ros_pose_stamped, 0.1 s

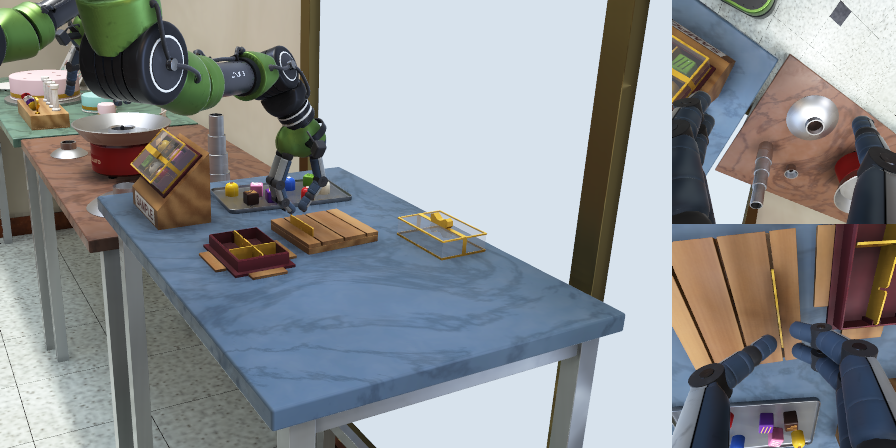R 519 -22 61, -9 1 -100, -99 12 9, 12, tips 0 -15 145, 12 14 146, -12 14 147. L 339 411 203, 0 0 -100, -34 94 0, 126, tips 0 75 145, 12 -74 147, -12 -74 147. Base. Camera -229 -1088 490, 58 74 -34, 79 -61 2
right_pose: {position: {x: 0.5190, y: -0.0217, z: 0.0613}, orientation: {x: 0.661, y: -0.749, z: -0.034, w: 0.034}}
right_gripper: {position: 0.0123}
right_thumb: {thumb_x: 0.0000, thumb_y: -0.0154, thumb_z: 0.1450}
right_index: {index_x: 0.0115, index_y: 0.0137, index_z: 0.1462}
right_middle: {middle_x: -0.0115, middle_y: 0.0144, middle_z: 0.1469}
left_pose: {position: {x: 0.3394, y: 0.4112, z: 0.2033}, orientation: {x: 0.174, y: -0.985, z: 0.000, w: 0.000}}
left_gripper: {position: 0.1261}
left_thumb: {thumb_x: 0.0000, thumb_y: 0.0752, thumb_z: 0.1454}
left_index: {index_x: 0.0115, index_y: -0.0741, index_z: 0.1465}
left_middle: {middle_x: -0.0115, middle_y: -0.0741, middle_z: 0.1465}
base: {forward: 0.0000, left: 0.0000, turn_left: 0.000}

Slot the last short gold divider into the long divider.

right_pose: {position: {x: 0.5201, y: -0.0216, z: 0.0599}, orientation: {x: 0.669, y: -0.742, z: -0.035, w: 0.031}}
right_thumb: {thumb_x: 0.0000, thumb_y: -0.0154, thumb_z: 0.1449}
right_index: {index_x: 0.0115, index_y: 0.0138, index_z: 0.1462}
right_middle: {middle_x: -0.0115, middle_y: 0.0143, middle_z: 0.1469}
left_pose: {position: {x: 0.3391, y: 0.4110, z: 0.2035}, orientation: {x: 0.174, y: -0.985, z: 0.000, w: 0.000}}
